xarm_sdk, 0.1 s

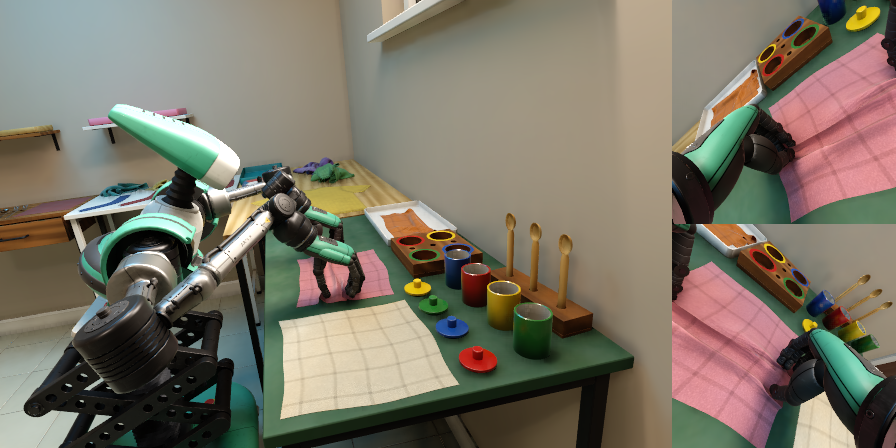R 497 -263 796, 3 1 -100, 100 -4 3, 31, tips 14 16 125, 21 63 125, 4 62 125, -13 64 121, -27 64 109. L 515 -68 794, 2 0 -100, -100 5 -2, 0, tips 16 -34 124, 24 -46 124, 4 -46 124, -12 -47 121, -27 -49 109. Base. Camera 377 -1005 1189, 16 94 -31, 97 -20 -11
right.set_servo_cartesian([497.5, -263.4, 795.8, 178.4, -0.4, 87.7])
right.set_gripper_position(275)
right.move_thumb(14.1, 16.0, 124.7)
right.move_index(21.2, 62.5, 125.4)
right.move_middle(4.3, 61.7, 125.2)
right.move_ring(-12.7, 64.1, 121.2)
right.move_little(-27.5, 63.5, 109.0)
left.set_servo_cartesian([515.2, -68.4, 794.1, -179.1, 0.0, -92.6])
left.set_gripper_position(0)
left.move_thumb(16.2, -34.3, 123.5)
left.move_index(23.8, -46.2, 124.2)
left.move_middle(3.5, -45.9, 124.5)
left.move_ring(-12.1, -47.0, 121.2)
left.move_little(-27.4, -49.1, 109.4)
base.move(0.0, 0.0, 0.0)

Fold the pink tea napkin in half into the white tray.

right.set_servo_cartesian([501.1, -264.5, 790.8, 178.1, -0.4, 87.7])
right.set_gripper_position(126)
right.move_thumb(15.2, 20.8, 124.6)
right.move_index(21.2, 57.5, 125.4)
right.move_middle(4.3, 56.7, 125.2)
right.move_ring(-12.7, 60.1, 121.2)
right.move_little(-27.5, 58.6, 109.0)
left.set_servo_cartesian([517.0, -68.4, 788.5, -179.1, 0.2, -92.6])
left.move_thumb(17.8, -57.5, 114.3)
left.move_index(18.7, -33.9, 117.9)
left.move_middle(4.8, -40.3, 121.6)
left.move_ring(-12.1, -47.6, 121.2)
left.move_little(-27.5, -49.4, 108.9)
